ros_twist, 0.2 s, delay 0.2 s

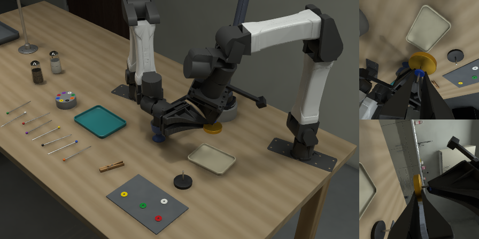R 239 62 932, 24 97 1, -3 0 100, 10. L 245 87 961, -5 -39 -92, 96 23 -15, 17. Camera 1159 529 1687, -70 -42 -59, -52 85 1

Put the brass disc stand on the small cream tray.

right_twist: {linear: {x: 0.001, y: 0.000, z: -0.005}, angular: {x: -0.01, y: 0.01, z: 0.00}}
right_gripper: {position: 0.000}
left_twist: {linear: {x: 0.000, y: -0.002, z: -0.006}, angular: {x: -0.01, y: -0.03, z: 0.00}}
left_gripper: {position: 0.032}
